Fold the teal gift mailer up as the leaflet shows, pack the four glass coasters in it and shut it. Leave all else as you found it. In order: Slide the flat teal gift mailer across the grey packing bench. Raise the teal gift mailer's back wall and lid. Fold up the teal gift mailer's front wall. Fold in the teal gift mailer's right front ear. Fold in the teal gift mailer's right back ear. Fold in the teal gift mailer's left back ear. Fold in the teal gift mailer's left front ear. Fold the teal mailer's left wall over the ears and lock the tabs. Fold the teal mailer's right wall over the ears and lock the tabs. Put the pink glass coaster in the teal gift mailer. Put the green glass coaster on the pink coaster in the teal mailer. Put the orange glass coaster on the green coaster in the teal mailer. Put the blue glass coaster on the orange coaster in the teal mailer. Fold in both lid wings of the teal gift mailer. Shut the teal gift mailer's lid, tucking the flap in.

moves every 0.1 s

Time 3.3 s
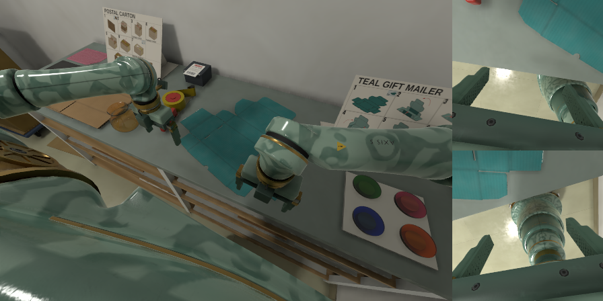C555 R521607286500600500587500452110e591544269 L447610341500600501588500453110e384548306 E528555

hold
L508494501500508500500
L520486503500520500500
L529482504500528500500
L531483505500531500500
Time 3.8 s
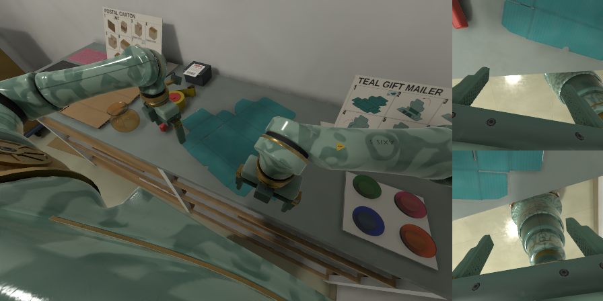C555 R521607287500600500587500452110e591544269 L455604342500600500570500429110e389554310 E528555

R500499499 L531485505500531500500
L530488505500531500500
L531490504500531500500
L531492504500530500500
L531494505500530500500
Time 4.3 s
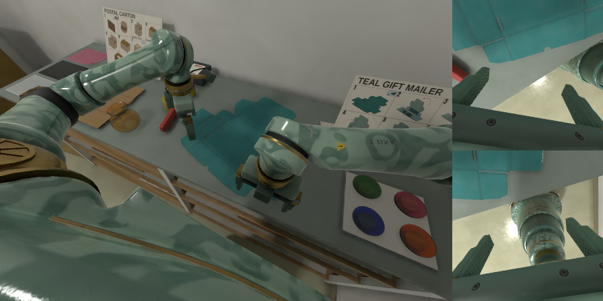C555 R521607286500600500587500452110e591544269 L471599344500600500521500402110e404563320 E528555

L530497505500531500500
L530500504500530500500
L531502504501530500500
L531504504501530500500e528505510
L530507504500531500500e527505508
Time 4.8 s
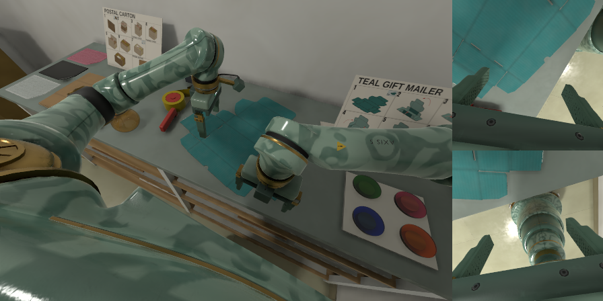C555 R521607286500600500587500452110e591544269 L488600347499600500466500406110e420567327 E528555

L522505503500523499500e520504505
L511502501500511499500
L502500500
hold
hold
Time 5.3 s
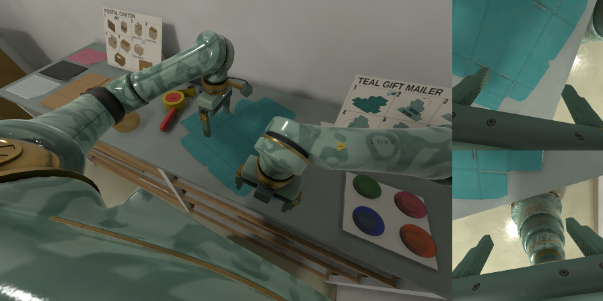C555 R521607286500600500587500452110e591544269 L492601347500600500452500412110e426568328 E528555

hold
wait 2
R499500498499502501500
R498500496498504502500e500497500
R497500495496505503500e501495500
R496499494495507504500e502495499
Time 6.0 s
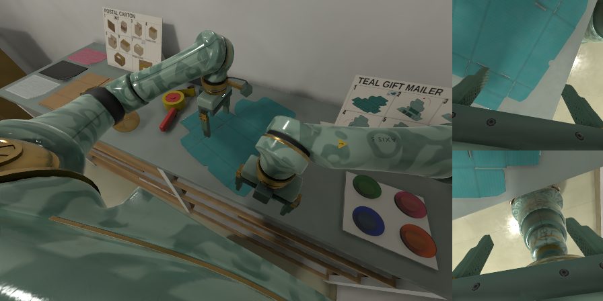C555 R520607285497600496585500447110e592543269 L492601347500600500452500412110e426568328 E528555

R494498493494510505500e502494499
R493497491493512505500e503494499
R491497490491515506500e505494498
R490495489489517507500e504491498
R488493490488520508500e505490497
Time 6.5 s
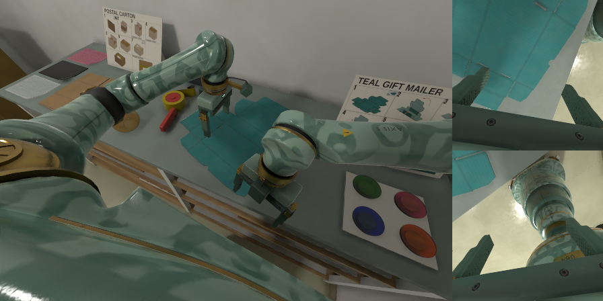C555 R516605280484597483568499426110e593539268 L492601347500600500452500412110e426568328 E528555

R486491490487523509500e507490496
R483488491485526509500e505490497
R482485494483528509500e507489496
R480482497481531510500e505489496
R479479501479535511500e508489494
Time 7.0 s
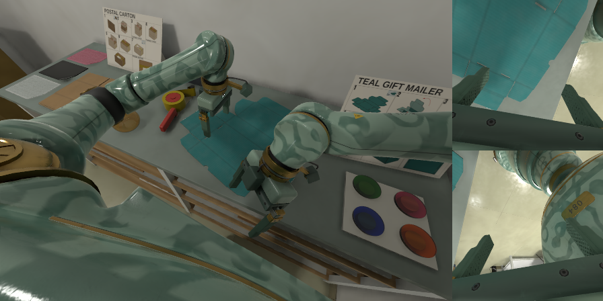C555 R507598277456585472524481405110e596534267 L492601347500600500452500412110e426568328 E528555

R478476506477538511500e508489494
R479474512475539512500e509490493
R480471519473541514500e510493492
R483467525471543516500e514497489
R487463530468544518500e515502488
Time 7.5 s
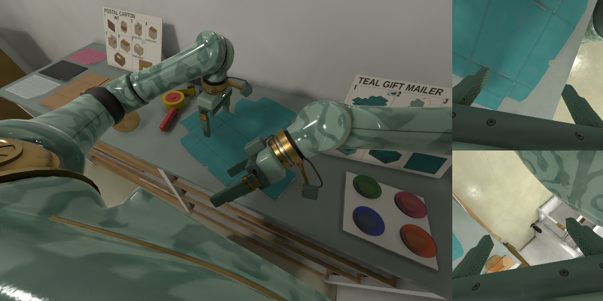C555 R497583287420558484469437429110e600529263 L492601347500600500452500412110e426568328 E528555

R492459535466544521500e519507485
R500458540464544523500e522513482
R511459544461543525500e521516481
R523465546459542526500e521517479
R533475547458542526500e522517477
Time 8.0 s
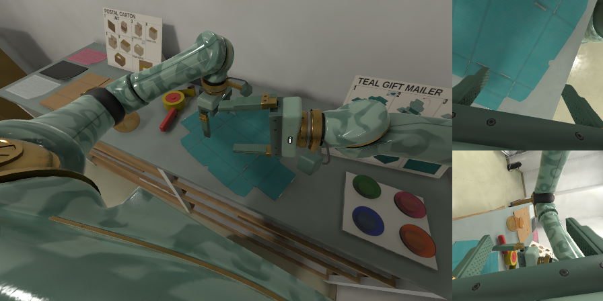C555 R502564309407523528481403514110e610534254 L492601347500600500452500412110e426569328 E528555

R542486545457541526500
R550498540455540526500
R556509533454538525500
R557519523454537525500e516514474
R557528513454535524500e515516473
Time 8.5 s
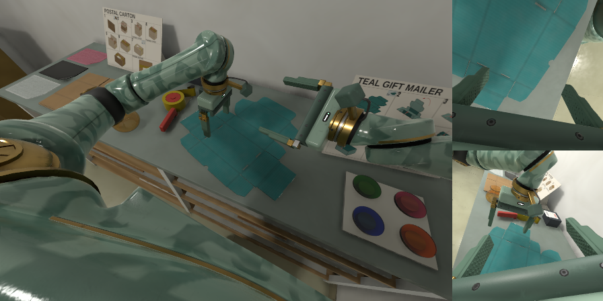C555 R526565325429524566544442568110e619540242 L492601347500600500452500412110e426568328 E528555

R555535502454534523500e514513473
R552539492455532521500e512511474
R552542485457532518500e510510475
R553543481459532513500e508506479
R554540480462531506500e505504485
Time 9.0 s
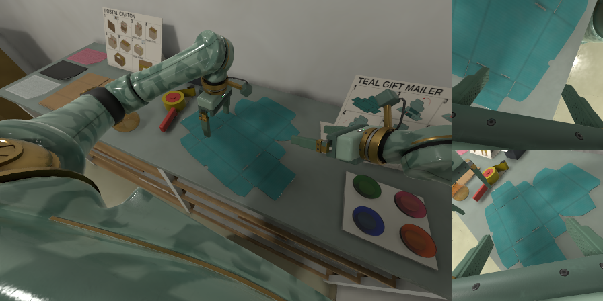C555 R557588320461563567591520535110e625546229 L492601347500600500452500412110e426568328 E528555

R553533480467527501500e503502490
R550527479471524498500e502501493
R546521477474521496500e502501494
R542516476477519496500e501500496
R537512474478517496500e501499497
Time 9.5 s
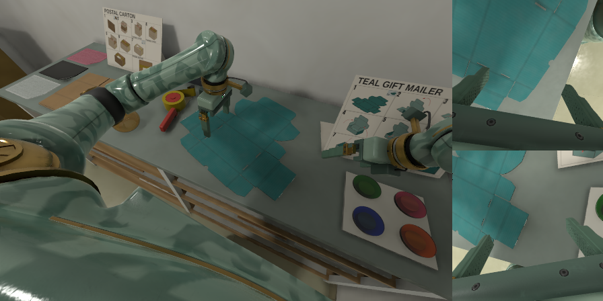C555 R581600308485590540596523485110e626547224 L492601347500600500452500412110e426568328 E528555

R534509473480515496500e501500496
R529505474482512496500e501501496
R526503476484511496500e501501497
R523501478486510497500e501500497
R520500480488508497500e500500499
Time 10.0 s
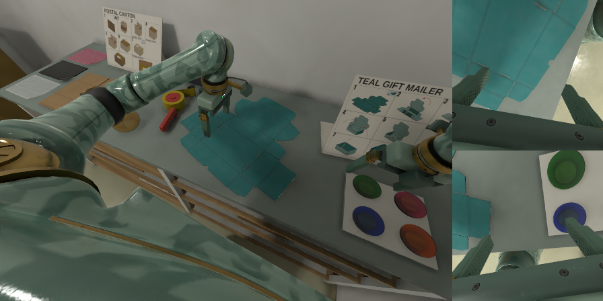C555 R594602296495599516592511462110e627547221 L492601347500600500452500412110e426568328 E528555

R517499482489506497500e500500499
R513498486491505498500e500500499
R510498488493504498500e500500499
R508499491495503498500e500500500
R506499493496502499500
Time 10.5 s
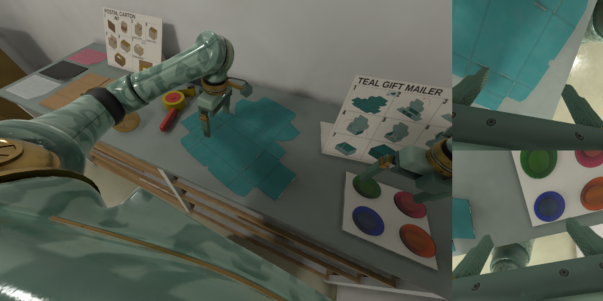C555 R601601289500600501588501453110e627547220 L492601347500600500452500412110e426568328 E528555

R504499496
hold
hold
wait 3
B498504501
B494513503
